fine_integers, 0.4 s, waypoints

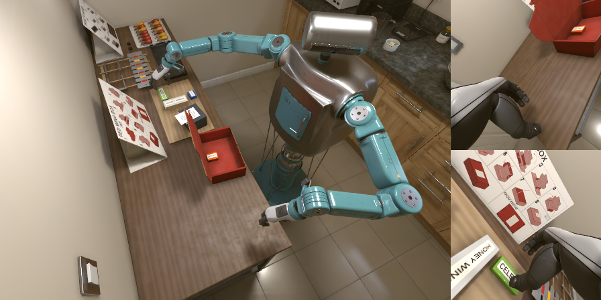R 565 -585 1006, -1 -19 -98, 100 -3 -1, 60, tips 15 10 125, 21 84 125, 4 85 125. L 463 361 1048, -13 6 -99, -90 42 14, 50, tips 15 -15 124, 21 -80 125, 4 -79 125. Base. Camera 746 509 1897, -26 -50 -83, -88 48 -1
56502,-58547,100571,21515,20959,-2192,5954,1459,978,12470,2092,8400,12530,364,8464,12542,46335,36104,104774,16408,-25837,-1812,4987,1521,-1462,12445,2081,-7964,12528,394,-7935,12526,0,0,0

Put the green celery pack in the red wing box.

57261,-60901,95055,21907,20362,-2288,6007,1472,942,12471,2089,8420,12530,368,8484,12546,46326,36099,104769,16405,-25835,-1810,5044,1536,-1413,12491,2078,-7961,12563,397,-7929,12544,-5,22,0
